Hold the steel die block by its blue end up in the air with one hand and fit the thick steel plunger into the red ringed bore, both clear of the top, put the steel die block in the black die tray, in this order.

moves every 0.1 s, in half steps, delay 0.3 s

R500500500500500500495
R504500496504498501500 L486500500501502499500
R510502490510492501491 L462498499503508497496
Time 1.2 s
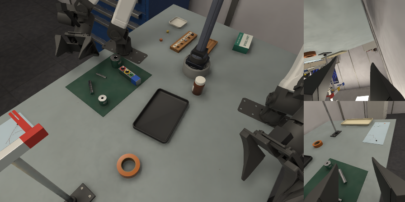C552 R433610378486533407401498514075 L558613275434546441542458420075

R518506484520486500500 L429496501504514493500
R522512480528482503495 L398488504504522493500
R527516479533478504500 L386484516506526491500
R528522477534476505495 L386486531506526491497
R530528479535474504500 L393490552508528489500
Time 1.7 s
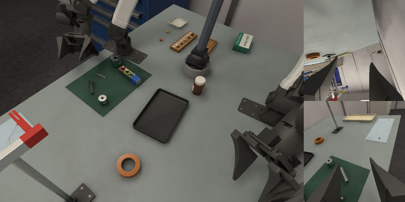C552 R436611375492543410400497507061 L548614277431552449533460415071

R528532480535474504496 L399494569510528487500
R525534483535476504500 L409496581511528486500
R525536486535476504495 L416498591511526486496
R523536489535476504500 L426500598510526487500
R520534491535476501495 L436502602510526487500
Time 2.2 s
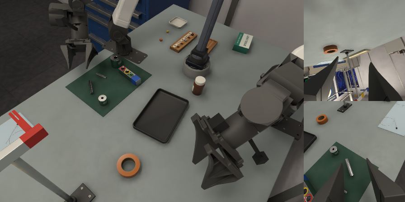C552 R442618370506565424401495488052 L524612289427560469509463407068

R514528491533478501500 L444504605510526487500
R511522494527482501500 L447506611510526487497
R506514497516488501500 L450506611510524487500
R503506500508492500500 L451506612508524486500
L453506616508524486500
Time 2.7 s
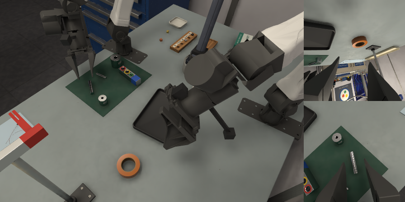C552 R446625368516582445405499470042 L509613313428569490486471405061

L457508618510524487496
R500500500 L463512618510526487500
L468514618508526486500
L471518618510528484500
L471522618510530484497
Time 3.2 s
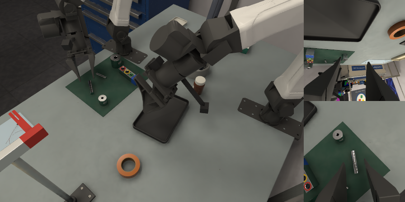C552 R447626368518583448405500468042 L498614339435575509465480409057

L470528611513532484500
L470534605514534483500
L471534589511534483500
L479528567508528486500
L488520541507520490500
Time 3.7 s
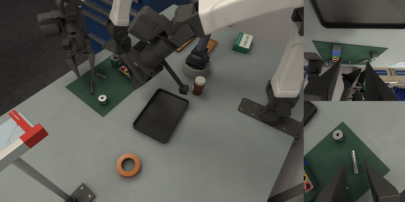C552 R447626368518583448405500468042 L491620364448580530442492419054

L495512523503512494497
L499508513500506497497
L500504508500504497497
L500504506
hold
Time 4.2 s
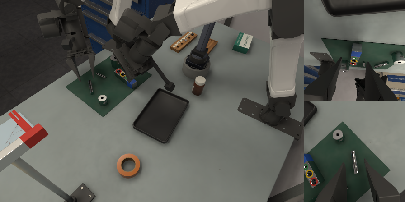C552 R447626368518583448405500468042 L488623373457582539432499427051

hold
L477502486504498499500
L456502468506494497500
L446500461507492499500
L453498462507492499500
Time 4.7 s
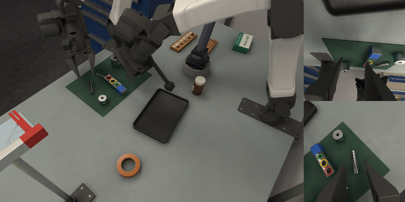C552 R447626368518583448405500468042 L487623372457582539432500426051

L469500475
hold
hold
hold
R507516501501502504490 L490520499500502497491
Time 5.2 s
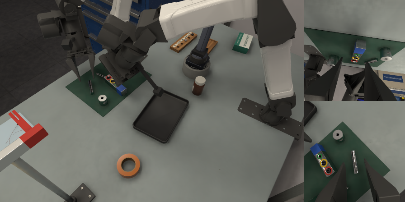C552 R447626368518583448405500468042 L478622366455580540436503423051

R513534504 L484536499499502499500
R514552506501504504500 L489556497500502497500
R510556507503504503500 L493564496500502497500
R506550506 L500560497
R504536504 L506550497
R503522503 L506534497
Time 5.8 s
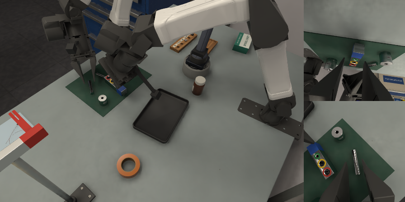C552 R448632368515584447405498469032 L476628366456580540436503424042

hold
hold
R504516504503500500468 L504518496499500496460
L503518497499500496460
L504518496500500497462
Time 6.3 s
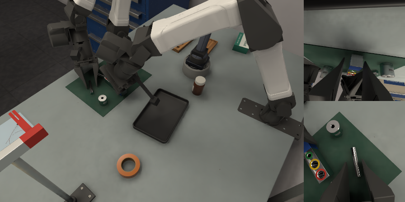C552 R449636369514584447405497470032 L476633366456580540435503424042

hold
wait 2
R501486501503500503500 L496482501503502503500
R503458500499498504500 L489446503504502510500
R504434496497490514500 L489402494506500514500
R500426489495480526500 L489362483506498520500
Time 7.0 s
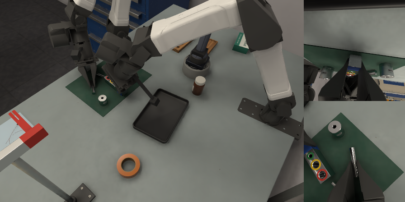C552 R449636369515583446405498470012 L476633366456580540436503424024

R506430483495472534500 L491338463507494524500
R513438482495470534500 L492334445506492528500
R518444481495468534500 L501354428506490528500
R518444481495468534500 L512380419504490527500
R520444480496468535500 L522410415504492521500
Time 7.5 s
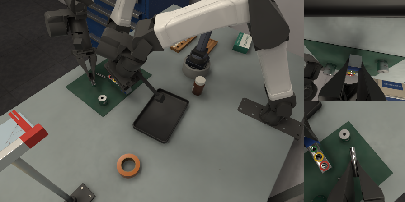C552 R452623367511584447411485458012 L481623360458583538439506421024

R521446479495470534500 L535438413504494516500
R524448476495470534500 L539454415504496513500
R527448476495468534500 L537458416503496514500
R527450476493468535500 L528456432502498516500
R528454477493470535500 L515452450503500517500
